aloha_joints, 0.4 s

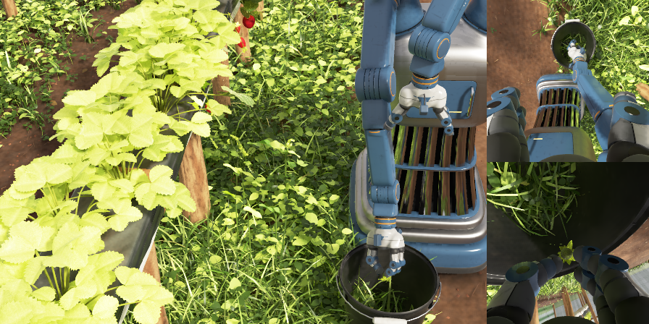R joints 17 118 -9 50 1 -26 -73, 507 -139 295, 57 4 -82, 44 82 35, 13, tips 0 -18 115, 16 16 118, -16 19 117. L joints -41 58 -14 95 -8 39 129, 439 -87 744, 0 0 -100, 0 -100 0, 115, tips 0 72 116, 15 -71 117, -15 -71 117. Torso joints 39. Camera 1738 -266 1621, -78 -16 -61, -15 99 -7
[-0.709, 1.006, -0.242, 1.659, -0.145, 0.685, 2.249, 1.00, 0.000, 0.072, 0.116, 0.015, -0.071, 0.117, -0.015, -0.071, 0.117, 0.290, 2.062, -0.157, 0.864, 0.017, -0.451, -1.280, 0.12, 0.000, -0.018, 0.115, 0.016, 0.016, 0.118, -0.016, 0.019, 0.117, 0.039]

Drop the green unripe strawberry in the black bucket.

[-0.709, 1.005, -0.242, 1.659, -0.145, 0.685, 2.249, 1.00, 0.000, 0.072, 0.116, 0.015, -0.071, 0.117, -0.015, -0.071, 0.117, 0.290, 2.062, -0.157, 0.864, 0.018, -0.451, -1.280, 0.30, 0.000, -0.028, 0.116, 0.015, 0.027, 0.118, -0.016, 0.028, 0.117, 0.039]
